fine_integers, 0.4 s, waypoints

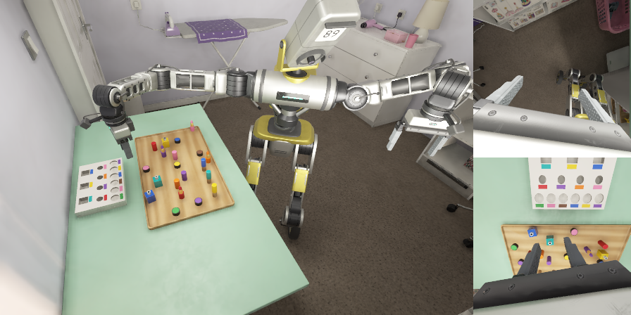R 389 -539 201, 0 1 -100, -70 -72 0, 46. L 283 372 297, 0 0 -100, 0 -100 0, 110. Base. Camera 974 -52 781, -73 -13 -67, -19 98 3
38923,-53942,20115,-29056,11790,76,4586,28263,37221,29666,31413,0,3,11000,0,0,0

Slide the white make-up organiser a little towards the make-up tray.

38839,-61519,13870,-28286,13706,8,3586,28265,37215,29666,31417,-1,-1,11000,-3,37,-2
